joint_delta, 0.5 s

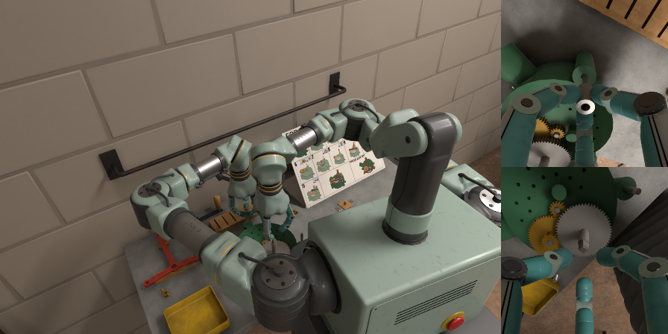R joints 100 -6 -89 104 -114 106 54, 335 124 199, 0 0 -100, -93 -36 0, 29, tips 0 -23 146, 20 11 146, -20 11 146. L joints 91 35 -92 101 -124 107 9, 500 160 137, 0 0 -100, 92 -39 0, 12, tips 0 15 146, 11 -6 146, -13 -7 146. Torso joints 273. Base. Camera -255 320 876, 78 -20 -59, -32 -94 -10

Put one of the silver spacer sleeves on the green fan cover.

R500500500500500500500499t500500500i500500500m500500500 L463499492495479467513488t500493497i490505495m510505495 B500500500
